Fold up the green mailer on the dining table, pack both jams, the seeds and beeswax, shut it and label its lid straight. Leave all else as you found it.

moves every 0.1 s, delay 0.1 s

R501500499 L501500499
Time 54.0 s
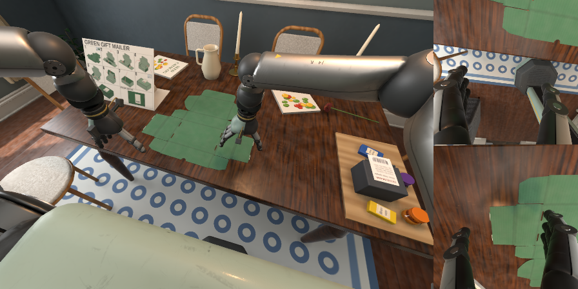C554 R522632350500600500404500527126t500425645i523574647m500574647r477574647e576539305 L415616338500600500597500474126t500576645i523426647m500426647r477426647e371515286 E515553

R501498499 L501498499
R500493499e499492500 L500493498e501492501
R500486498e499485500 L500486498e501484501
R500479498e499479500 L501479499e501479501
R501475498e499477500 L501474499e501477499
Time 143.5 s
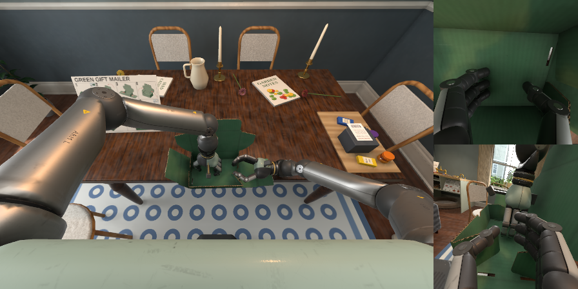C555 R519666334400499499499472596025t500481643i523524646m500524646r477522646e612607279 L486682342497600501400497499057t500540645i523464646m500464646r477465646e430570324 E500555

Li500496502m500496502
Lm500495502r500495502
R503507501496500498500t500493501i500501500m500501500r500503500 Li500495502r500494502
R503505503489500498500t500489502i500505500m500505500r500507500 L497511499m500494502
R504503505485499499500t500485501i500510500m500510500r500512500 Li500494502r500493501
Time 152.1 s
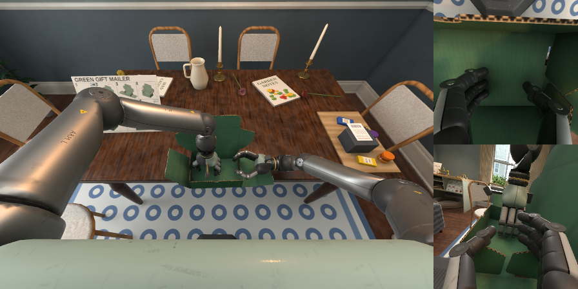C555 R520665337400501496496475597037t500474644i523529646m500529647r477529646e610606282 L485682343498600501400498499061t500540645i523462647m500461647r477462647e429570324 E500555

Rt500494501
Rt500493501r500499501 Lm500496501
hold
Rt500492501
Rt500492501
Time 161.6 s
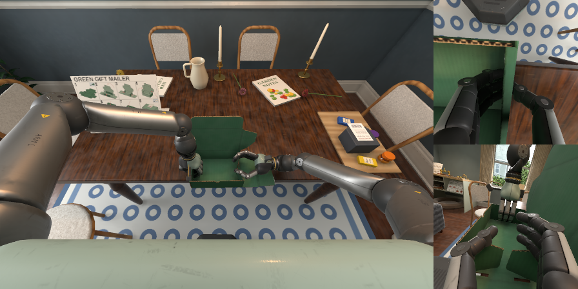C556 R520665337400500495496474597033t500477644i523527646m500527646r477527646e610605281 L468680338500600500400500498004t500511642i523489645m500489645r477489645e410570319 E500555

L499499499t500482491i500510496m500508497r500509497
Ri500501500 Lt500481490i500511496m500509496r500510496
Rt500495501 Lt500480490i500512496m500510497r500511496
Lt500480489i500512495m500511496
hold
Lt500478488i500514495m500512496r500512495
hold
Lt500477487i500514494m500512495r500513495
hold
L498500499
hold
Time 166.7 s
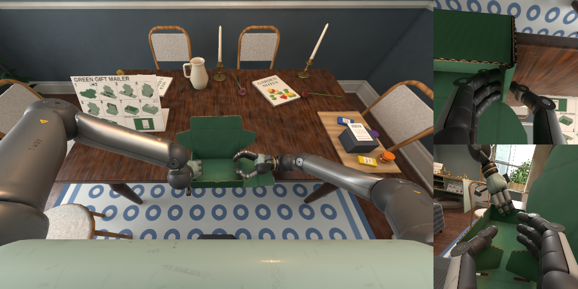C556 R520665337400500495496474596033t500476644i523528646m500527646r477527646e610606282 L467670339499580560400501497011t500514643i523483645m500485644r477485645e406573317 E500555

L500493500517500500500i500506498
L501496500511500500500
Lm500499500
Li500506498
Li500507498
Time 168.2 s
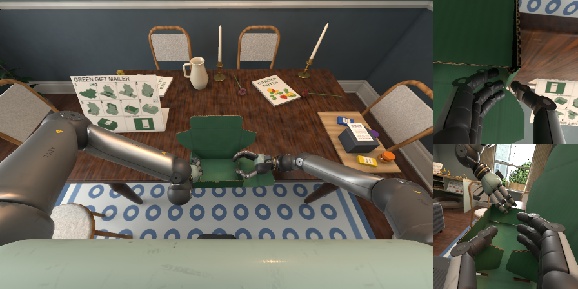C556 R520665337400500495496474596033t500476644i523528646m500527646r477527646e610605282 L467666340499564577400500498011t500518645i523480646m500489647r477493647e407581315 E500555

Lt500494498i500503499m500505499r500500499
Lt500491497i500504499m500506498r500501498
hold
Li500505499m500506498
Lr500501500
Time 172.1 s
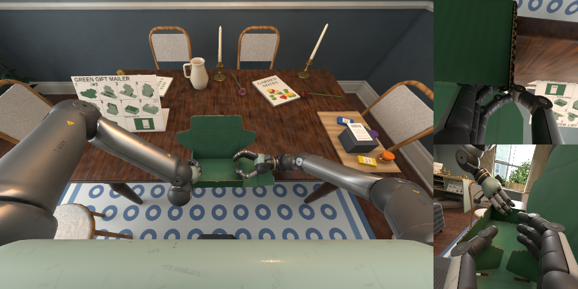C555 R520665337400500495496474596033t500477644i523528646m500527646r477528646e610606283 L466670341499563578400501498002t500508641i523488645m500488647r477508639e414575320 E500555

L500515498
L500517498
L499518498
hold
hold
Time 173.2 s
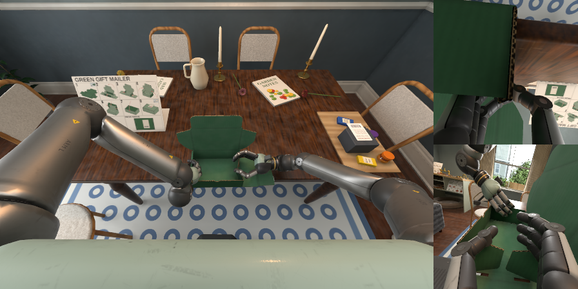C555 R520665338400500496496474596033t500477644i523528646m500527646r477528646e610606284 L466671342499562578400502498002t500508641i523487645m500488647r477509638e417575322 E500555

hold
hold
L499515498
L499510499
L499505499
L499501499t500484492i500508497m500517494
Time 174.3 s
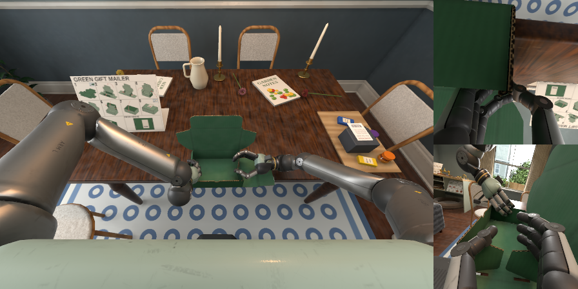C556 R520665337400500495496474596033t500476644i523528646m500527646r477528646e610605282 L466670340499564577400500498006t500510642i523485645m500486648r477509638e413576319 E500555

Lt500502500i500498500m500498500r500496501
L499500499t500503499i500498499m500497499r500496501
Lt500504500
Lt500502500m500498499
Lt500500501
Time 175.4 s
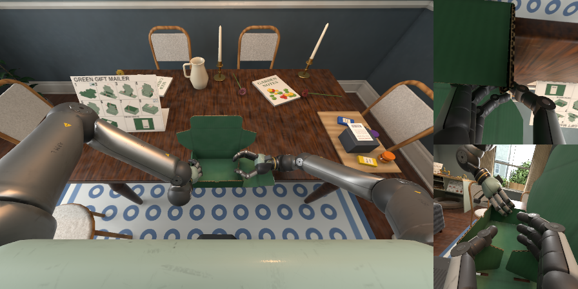C556 R520665337400500496496474596033t500476644i523528646m500527646r477528646e610605282 L466670340498564577400500498015t500514642i523478646m500481647r477502640e412577318 E500555

Lt500504502i500502500m500501499r500476507
L501501500t500503501i500502500m500502499r500473507
L503499499m500503499r500471508
L505495498m500503499r500471507e492511495
L503493499i500503499r500485504
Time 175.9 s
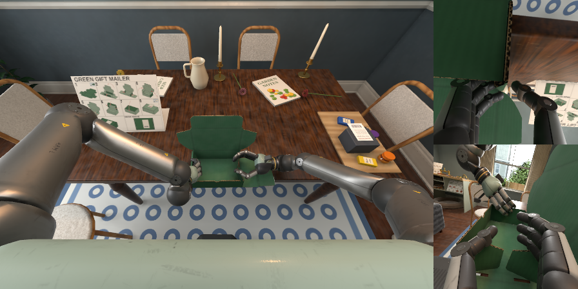C556 R520665337400500495496474596033t500476644i523528646m500527646r477528646e610606282 L466669340498564577400501498021t500519645i523477647m500480647r477485645e411577318 E500555

L500495500r500505499
Lm500499500r500512498
Lr500511498
Lr500507499
Lt500498500i500502499m500503500
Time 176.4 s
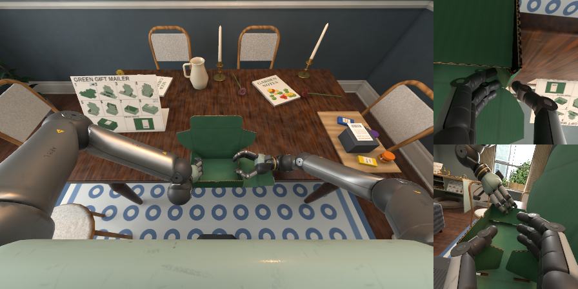C556 R520665337400500495496474596033t500476644i523528646m500527646r477528646e610605282 L467667340498564577400500498020t500520645i523476647m500481646r477478647e408581315 E500555

Lt500496500m500505500r500505499
Li500501500r500505500
Lt500496500i500501500m500505500r500505500
Lt500496500m500505500r500505500
Lt500496500m500505500r500505500
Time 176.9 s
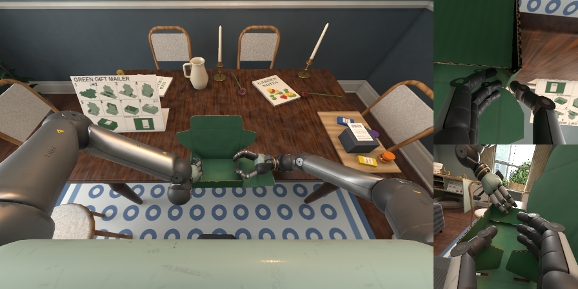C556 R520665337400500495496474596033t500476644i523528646m500527646r477528646e610605282 L467667340498564577400500498013t500516645i523475647m500486646r477485647e408581315 E500555

Lt500496500m500505500r500505500
Lt500501500m500500499r500505500
Lr500505500
Lr500505500
Lt500497499m500502500r500500499
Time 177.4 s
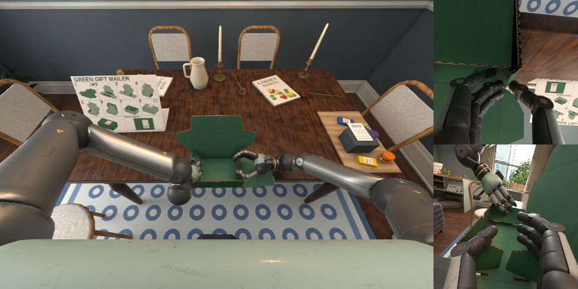C556 R520665337400500496496474596033t500476644i523528646m500527646r477528646e610605282 L467666340498564577400500498009t500515645i523475647m500488646r477492647e408581315 E500555

Lt500493498i500504499m500504500r500501499
Lt500490497i500506498m500505499r500501498
Lm500505498r500502499
Lm500506498
L499501499i500505499
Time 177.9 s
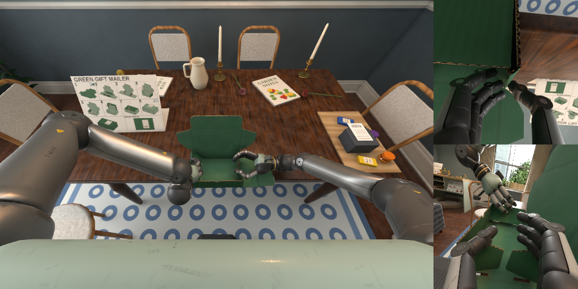C556 R520665337400500495496474596033t500476644i523528646m500527646r477528646e610605282 L467667340498564577400500498006t500513644i523477646m500489647r477494645e408580315 E500555

Lr500501500
Lm500507497
L499502499
L499504500
L499506500
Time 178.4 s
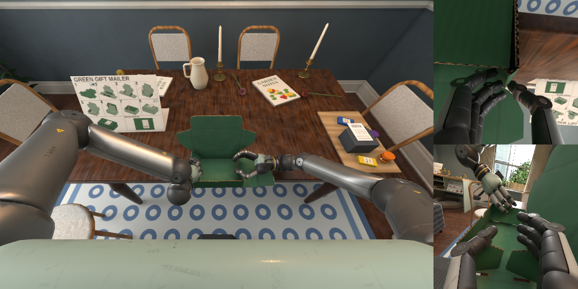C556 R520665337400500495496474596033t500476644i523528646m500527646r477528646e610606282 L466667340499564577400500498005t500512644i523478646m500489647r477496645e408580316 E500555

L499508499
L499508499
hold
hold
hold
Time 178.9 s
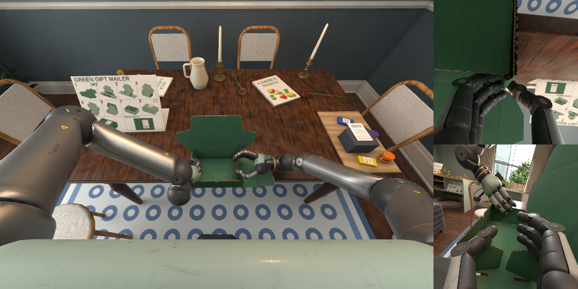C556 R520665337400500495496474596033t500476644i523528646m500527646r477528646e610606282 L466668340499563577400500498005t500511644i523481646m500488646r477496645e411578318 E500555

Lt500492497i500503499m500510497r500502499
Lt500483492i500508498m500515495r500507497
Lt500474485i500513495m500520491r500512494
Li500511496m500521491
L499505499m500524489
Lt500477486i500507498r500503499
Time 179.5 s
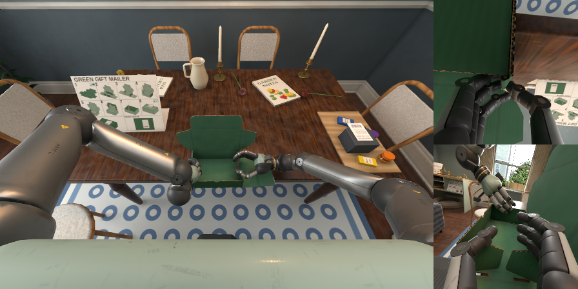C556 R520665337400500495496474596033t500476644i523528646m500527646r477528646e610606282 L466668340499564577400500498002t500508643i523486644m500488646r477505640e411578318 E500555

hold
hold
L500507499
L500509499
L500511498t500476485i500508497m500520493
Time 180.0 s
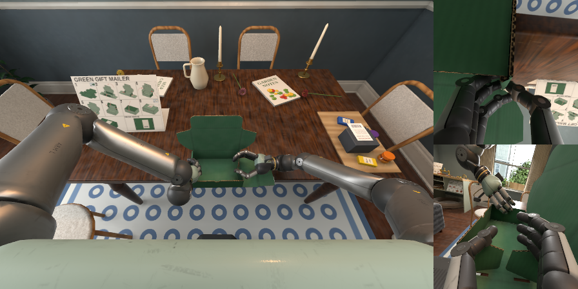C555 R520665337400500496496474596033t500476644i523528646m500527646r477528646e610606282 L466668341499563577400501498002t500508643i523487644m500488646r477508639e412577318 E500555

L500513498
L499515498
L500517498
hold
hold
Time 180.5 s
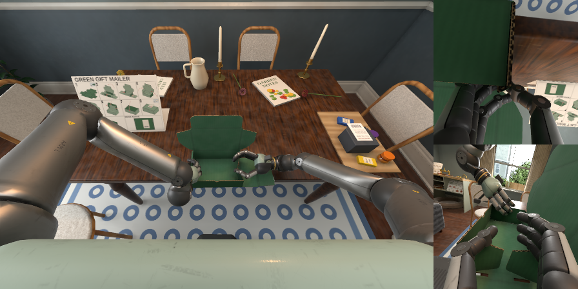C555 R520665337400500495496474596033t500476644i523528646m500527646r477528646e610606283 L466670341499563578400501498002t500506642i523486644m500486647r477508639e415575320 E500555

hold
L501513498
L501515498
L501517498
L501518498
hold
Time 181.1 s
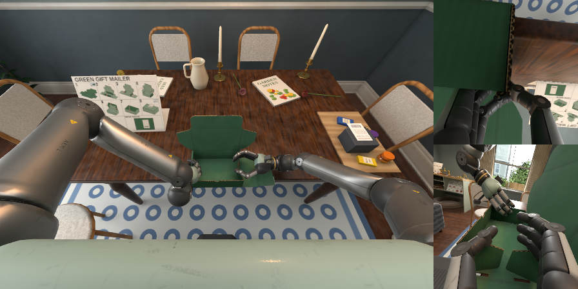C555 R520665338400500495496474596033t500476644i523528646m500527646r477528646e610606283 L466671341499563578400501498002t500506641i523485644m500486648r477508639e417575321 E500555

L501514498
hold
hold
L501516498
L501517498
L501519498
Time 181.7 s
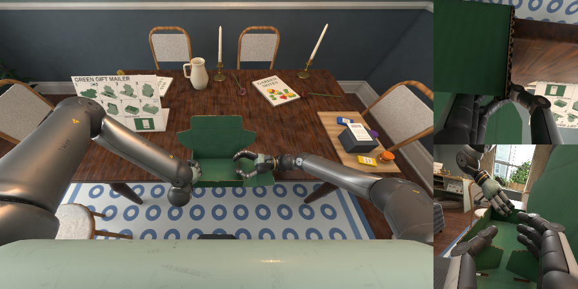C555 R520665338400500496496474596033t500476644i523528646m500527646r477528646e610606283 L466671342499562578400502498002t500506641i523485644m500486648r477508639e418574321 E500555

L501520498
hold
hold
L501515498
L500510498
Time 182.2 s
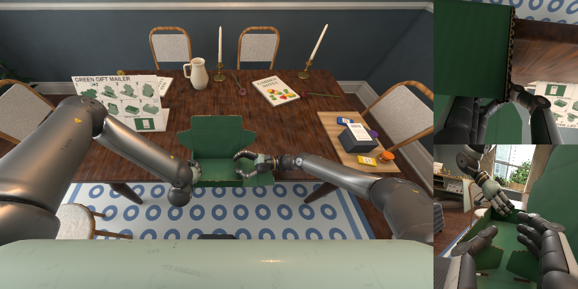C555 R520665338400500496496474596033t500477644i523528646m500527646r477528646e610606284 L466671342499562579400502498002t500506641i523485644m500486648r477509639e419574322 E500555

L499505499
L499501499t500483491i500507498m500517494
L500500500t500494497i500503499m500506498
L500500500t500501500i500500499m500501500
Lm500500499r500499500
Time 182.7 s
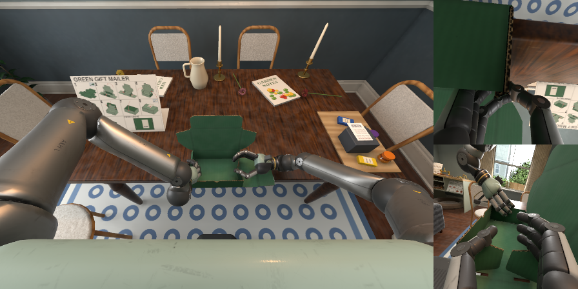C556 R520665337400500495496474597034t500476644i523528646m500527646r477528646e610605282 L466670340499564577400501498003t500506642i523484645m500485648r477508639e415575320 E500555

Lt500501499i500500499m500500499
L499500499i500499500m500500499r500498500
Lt500502500i500498500m500498500r500497500
Lt500507501i500495500m500496499r500489503
Lt500511502i500494500m500498498r500482505
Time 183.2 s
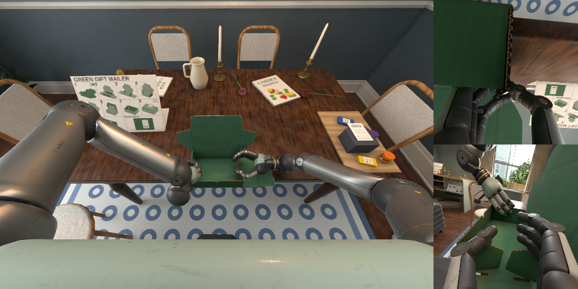C556 R520665337400500496496474596034t500476644i523528646m500527646r477528646e610605282 L465670340499564577400500498009t500509642i523480645m500482648r477507639e413576319 E500555

L500501500t500509503i500495501m500500498r500480506
Li500496501r500480506
Lm500503499r500478507
Li500499501m500505499r500476508
Li500500501r500473508
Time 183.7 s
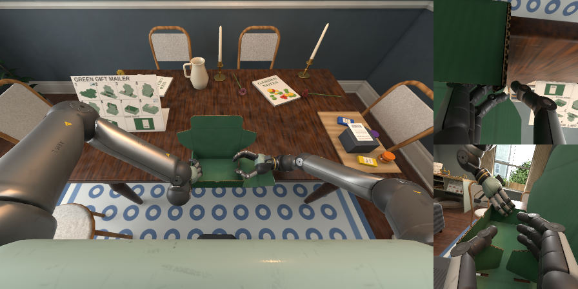C556 R520665337400500496496474596034t500476644i523528646m500527646r477528646e610606282 L465670341498564577400500498023t500518645i523472646m500478647r477497641e413576319 E500555

Lt500501500i500502500m500507498r500471508
Lm500508498r500468508
Lm500509497r500466508
L502504499i500502500m500510498r500466508
Lr500466507
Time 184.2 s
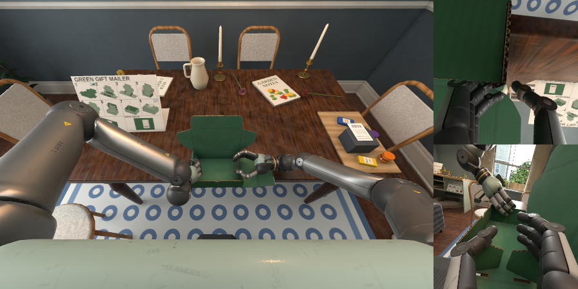C555 R520665337400500496496474596034t500476644i523528646m500527646r477528646e610606282 L465669341498563577400501497023t500519645i523473647m500478647r477490643e413576319 E500555

L502503499m500510497r500465507
L502501499m500511497r500464507
L501499500m500510497r500484503
L499497500i500501500r500515498
L498498499r500524497
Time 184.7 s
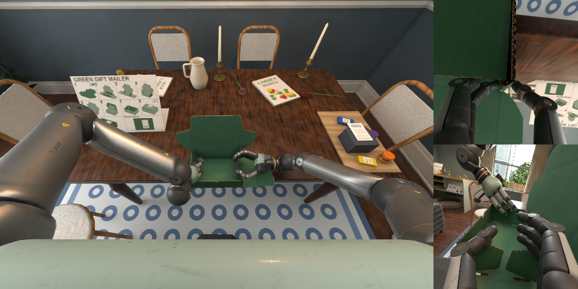C556 R520665337400500495496474596034t500476644i523528646m500527646r477528646e610605282 L466668340499564577400501498018t500520645i523474647m500484646r477457650e411577318 E500555

Li500502499m500505498
Li500503499m500505499r500511498
Lm500504499
Lt500499500i500502499m500503499r500503499
Lt500496500i500501499m500499500r500505499
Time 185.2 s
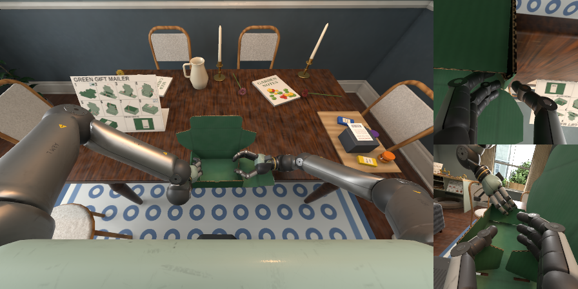C556 R520665337400500496496474596034t500476644i523528646m500527646r477528646e610605282 L466668340499564577400500498017t500520645i523473647m500484646r477481647e410577317 E500555

Lr500506499
Lt500496500i500501500
Lt500496500i500501500r500505500
Lt500496500i500501500m500500501r500504500
Lt500496500i500501500m500500501r500504500
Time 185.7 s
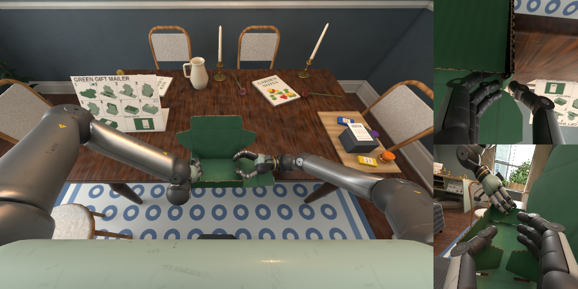C556 R520665337400500496496474596034t500476644i523528646m500527646r477528646e610605282 L466668340499564577400500498015t500515645i523472647m500482646r477488646e410577317 E500555

Lt500496500m500501500r500505500
Lt500496500m500501499
Lt500496500r500504500
Lt500496500r500504500
Lt500499499i500503499m500502499r500500499
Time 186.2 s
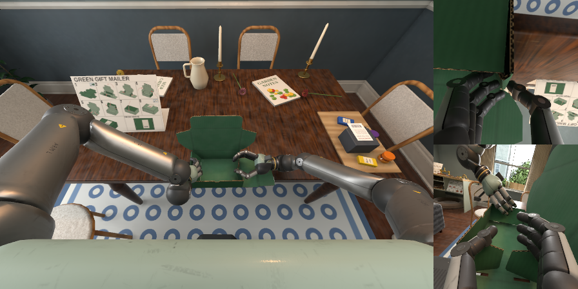C556 R520665337400500496496474596034t500476644i523528646m500527646r477528646e610605282 L465668340498564577400500498011t500510645i523471647m500481647r477494646e410577317 E500555

Lt500496498i500505499m500504499r500501499
Lt500493496i500506498m500506498r500502498
Li500506499r500502499
hold
Lm500506499
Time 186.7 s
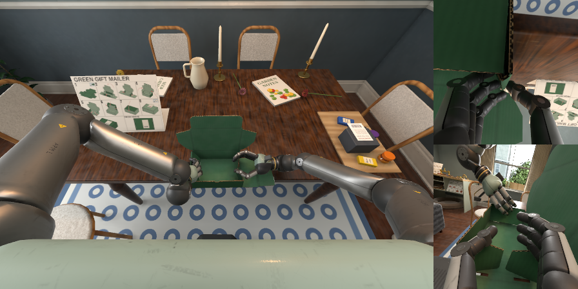C556 R520665337400500495496474596034t500476644i523528646m500527646r477528646e610605282 L465668340498564577400500498009t500509644i523473646m500482646r477496645e410577317 E500555

hold
hold
Lt500495498i500503499
Lt500497499i500502500m500504499r500499501
hold
L501501500
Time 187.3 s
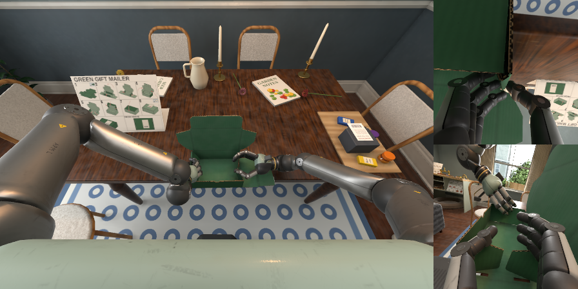C556 R520665337400500495496474596034t500476644i523528646m500527646r477528646e610605282 L466668340499564577400500498008t500509644i523474646m500483647r477496645e410577317 E500555

Lr500501500
hold
hold
L500501499500502502500t500493497i500503499m500505498r500501499
L501501499500504504500t500487494i500507498m500509497r500504498
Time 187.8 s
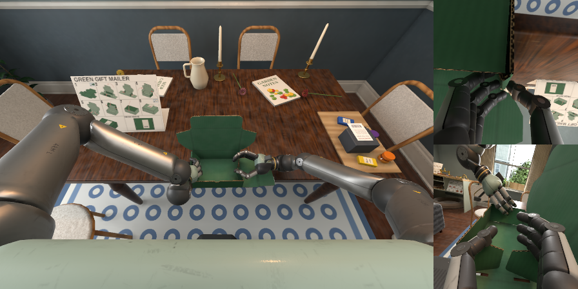C556 R520665337400500495496474596034t500476644i523528646m500527646r477528646e610605282 L466668340499564577400500498009t500509644i523474647m500483647r477496645e410577317 E500555

L502501499500505505500t500480489i500511497m500513495r500508496
L502501500500505505500t500477486i500513496m500515494r500509495
L502500500500505505500t500476485m500516494r500509496
L504500499500505505500t500476485m500517493r500506497e508498503
L504501499499505505500i500508497m500518493
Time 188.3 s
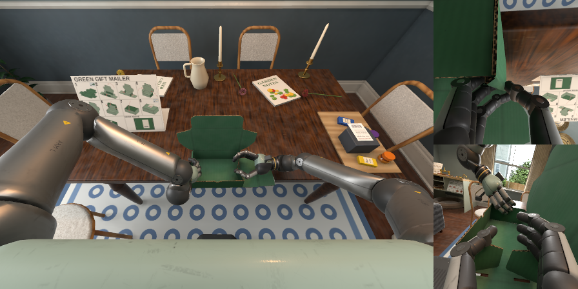C556 R520665337400500495496474596034t500476644i523528646m500527646r477528646e610605282 L466668341499564577401491507003t500505642i523480645m500484646r477506640e413575319 E500555

L504501499499505505500i500509497
hold
hold
L504502499500503503500t500478487i500509498m500517494r500499501
L503503499500505505500t500482490i500507499m500515495r500498502
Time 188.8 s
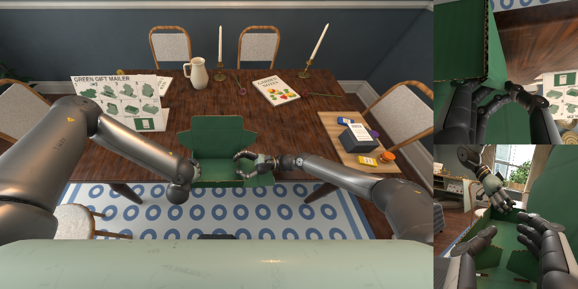C556 R520665337400500495496474597034t500476644i523528646m500527646r477528646e611605282 L466668341500564577402485512003t500505642i523479645m500485646r477508639e416573320 E500555

L503503499500505506500t500484491i500506498m500514495r500497502
L503503500500505506500t500485492i500506498m500512495r500496502
L502503500500505506500t500486493
L502504500500505506500i500506498m500511496r500497501
Lt500487494m500510496r500498501
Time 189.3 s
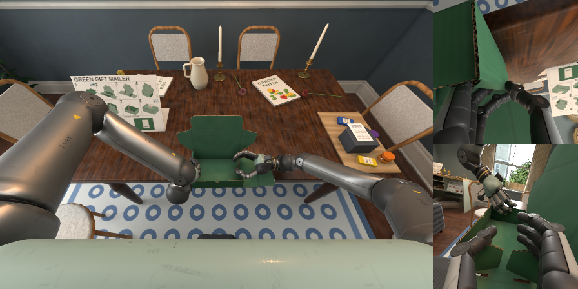C556 R520665337400500495496474596034t500476644i523528646m500527646r477528646e610606282 L466668341500564577405476520004t500507643i523476646m500485646r477504642e420571322 E500555

hold
Lt500487494i500507499
Li500506499
Lm500509497r500499501
L501506499t500488494
L501508499
L501510499
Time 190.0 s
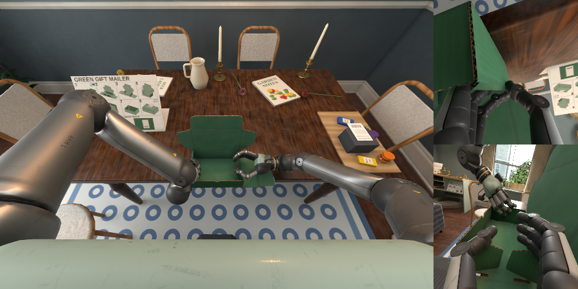C555 R520665337400500496496474596034t500476644i523528646m500527646r477528646e610606282 L466668342500563577406474521004t500507643i523476646m500485646r477502643e421571322 E500555

L501512499
L501513499
L500514499
Lt500486494i500506499m500507498
hold
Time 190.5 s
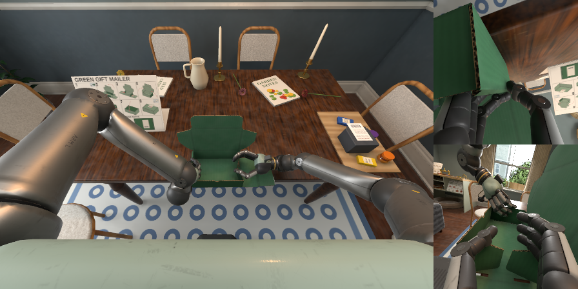C555 R520665338400500496496474596033t500476644i523528646m500527646r477528646e610606283 L466669342501562578406474522005t500509644i523477646m500486646r477504642e424570324 E500555

hold
L499514499
L499515499
L499516499
L499517499
L499518499
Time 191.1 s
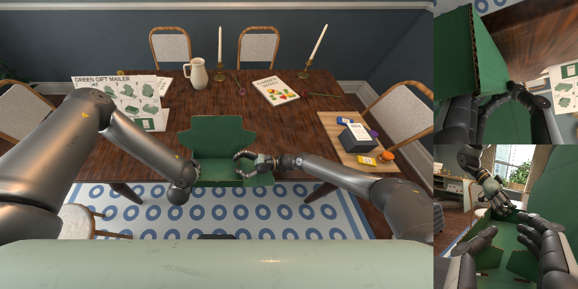C555 R520665338400500496496474596033t500476644i523528646m500527646r477528646e609606283 L466670343501562579406474522005t500509644i523478646m500487646r477504641e424570324 E500555

hold
L498518498
hold
hold
L498516498
L498513498t500485494i500504499m500505499r500496503
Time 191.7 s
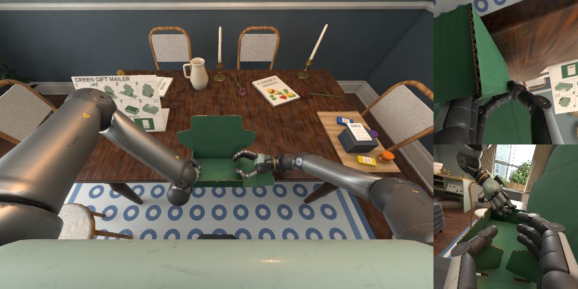C555 R520665338400500496496474596033t500477644i523528646m500527646r477528646e609606284 L466670343501561579406474522005t500510644i523478646m500487645r477505641e424570324 E500555

L498511498t500486494i500503499m500504499
L499509499r500495503
L499507499t500487495
L499505499
L499503499t500488495
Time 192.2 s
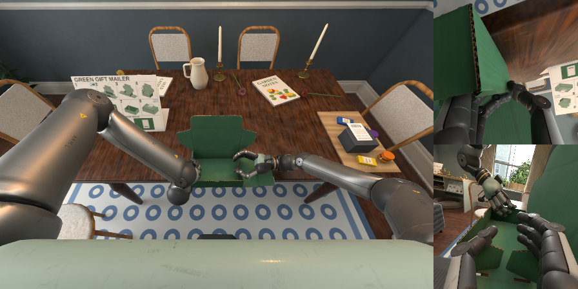C555 R520665337400500495496474596033t500476644i523528646m500527646r477528646e610606283 L466669342501563578406474522005t500510644i523477646m500486646r477504641e423570323 E500555

L500501499
L500501499
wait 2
Lt500492497i500503499m500504498r500496502
L500503498t500494498i500502499m500503499r500495503
Lt500495498e507496503
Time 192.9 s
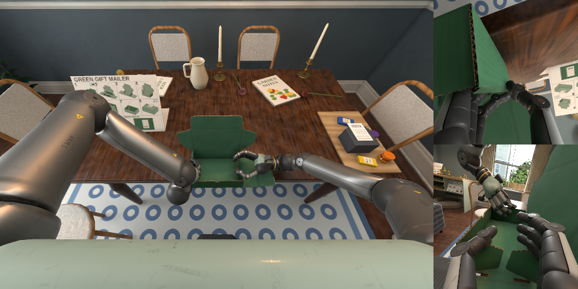C556 R520665337400500496496474597034t500476644i523528646m500527646r477528646e610605282 L466669341500564577406474522006t500509644i523476646m500485646r477503642e421571322 E500555

Lt500496498m500503499r500494503
L501504498498500501500m500502499
Lt500497499i500502500m500503499
L500504498r500493504
L500505498t500497499i500501500
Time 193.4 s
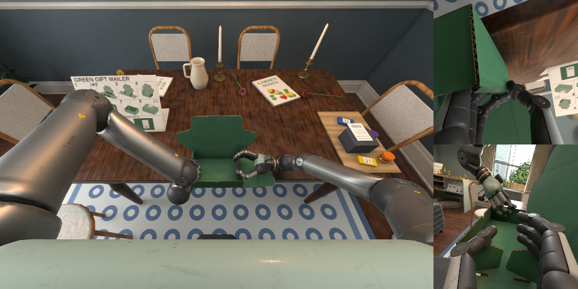C556 R520665337400500496496474596034t500476644i523528646m500527646r477528646e610606282 L466669341500564577406474522007t500509644i523475646m500485646r477503642e422571322 E500555

Lm500502500
hold
hold
L500501500500500500500
hold
hold
